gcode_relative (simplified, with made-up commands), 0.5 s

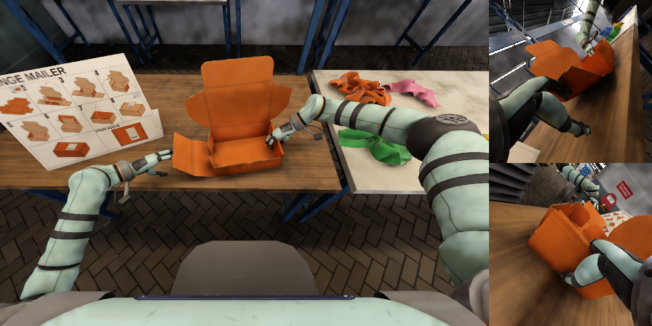R 529 -118 820, -3 15 -99, -18 97 15, 7, tips 12 31 103, 18 50 104, 4 50 105. L 427 258 846, 35 -41 -84, -55 64 -54, 64, tips 13 -1 105, 18 -78 105, 3 -77 105. Base. Head 0 50. Camera 138 1 1337, 52 0 -85, 0 -100 0

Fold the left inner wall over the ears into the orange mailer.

T1 G91 G1 X-0.1 Y0.3 Z0.1 A0.0 B0.0 C0.0 S0.0
T2 G91 G1 X25.3 Y-64.7 Z12.8 A-12.8 B-10.5 C-1.6 S64.1
T2 M100 (middle) 1.0 -0.8 0.0
